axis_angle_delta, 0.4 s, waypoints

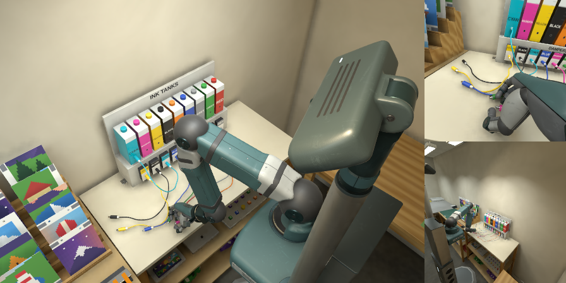R 445 147 8, 17 50 -85, 95 -32 0, 14, tips 17 26 107, 17 67 108, 6 44 76. Base. Camera -110 531 1197, 46 -50 -74, -73 -68 1

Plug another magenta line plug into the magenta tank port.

position: 0.4 2.8 0.4; rotation: -0.04 -0.03 1.00 3.3; thumb: 0.0 0.0 0.0; index: 0.0 0.1 0.0; middle: -0.1 -0.1 -0.1
base: 0.0 0.0 0.0
